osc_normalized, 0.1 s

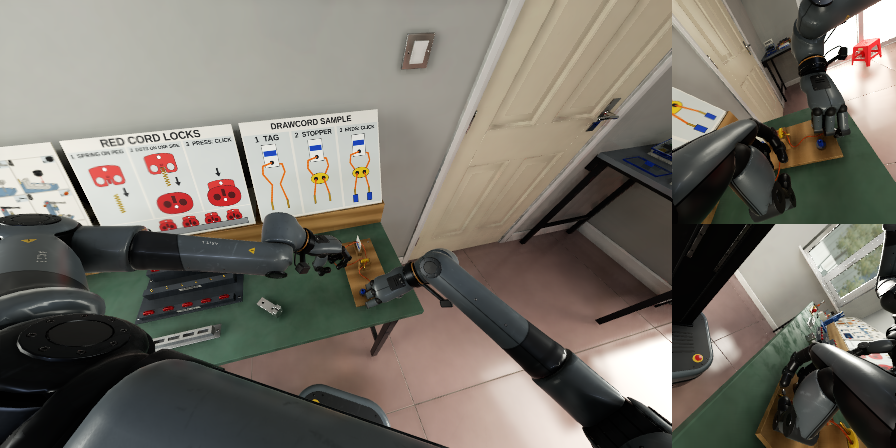R 422 -26 810, 16 25 -96, -57 81 12, 3, tips 17 32 107, 25 61 109, 6 44 75, -13 41 67. L 437 111 891, -12 -13 -99, -74 67 0, 5, tips 17 -31 108, 25 -62 109, 6 -44 75, -13 -40 67. Base. Head 15 49. Camera 126 20 1455, 64 17 -75, 26 -97 0

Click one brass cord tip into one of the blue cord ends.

[0.000, 0.000, -0.009, 0.000, 0.000, 0.000, 0.92, 0.000, 0.000, 0.000, 0.000, 0.000, 0.000, 0.000, 0.000, 0.000, 0.000, 0.000, 0.000, 0.000, 0.000, 0.000, 0.000, 0.000, 0.000, 0.88, 0.000, 0.000, 0.000, 0.000, 0.000, 0.000, 0.000, 0.000, 0.000, 0.000, 0.000, 0.000, 0.000, 0.000, 0.000, 0.000, 0.000]
